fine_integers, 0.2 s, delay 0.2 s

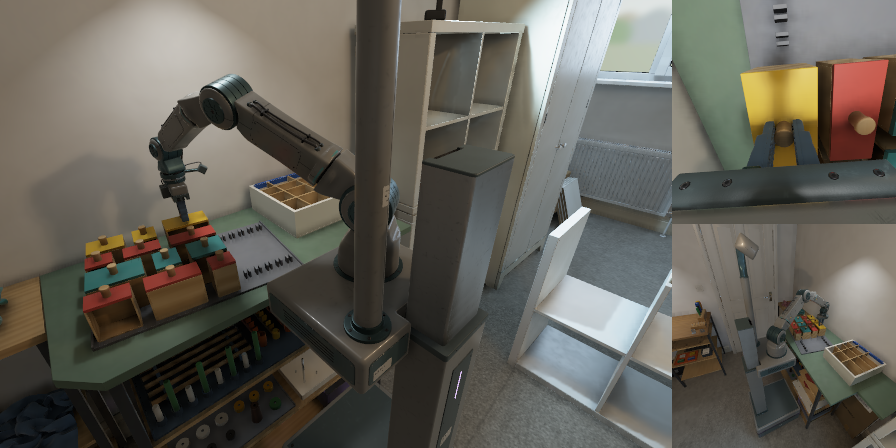R 666 214 134, 0 0 -100, -99 16 0, 20. Base. Camera -382 501 617, 65 -59 -48, -68 -74 -2
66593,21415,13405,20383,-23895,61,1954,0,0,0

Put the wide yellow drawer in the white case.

66276,17256,21079,20805,-23543,67,0,-2,0,0
